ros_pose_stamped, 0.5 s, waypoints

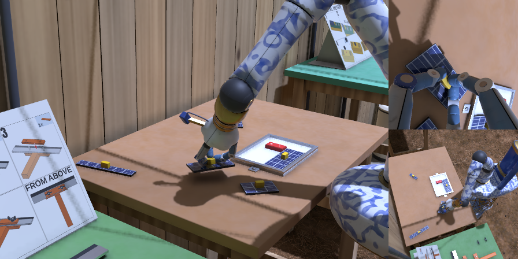R 509 178 59, 49 -33 -80, -14 -94 30, 9, tips 0 -21 146, 0 0 142, -14 9 146. Camera -203 1169 592, 57 -74 -36, -79 -62 2
pose: {position: {x: 0.5089, y: 0.1776, z: 0.0593}, orientation: {x: 0.949, y: -0.028, z: 0.265, w: 0.167}}
gripper: {position: 0.0093}
thumb: {thumb_x: 0.0000, thumb_y: -0.0206, thumb_z: 0.1461}
index: {index_x: 0.0004, index_y: 0.0000, index_z: 0.1423}
middle: {middle_x: -0.0145, middle_y: 0.0088, middle_z: 0.1460}

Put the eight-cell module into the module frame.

pose: {position: {x: 0.4670, y: 0.0107, z: 0.0820}, orientation: {x: 0.891, y: -0.282, z: 0.253, w: 0.252}}
gripper: {position: 0.0001}
thumb: {thumb_x: 0.0000, thumb_y: -0.0091, thumb_z: 0.1411}
index: {index_x: -0.0010, index_y: -0.0005, index_z: 0.1419}
middle: {middle_x: -0.0041, middle_y: -0.0036, middle_z: 0.1387}
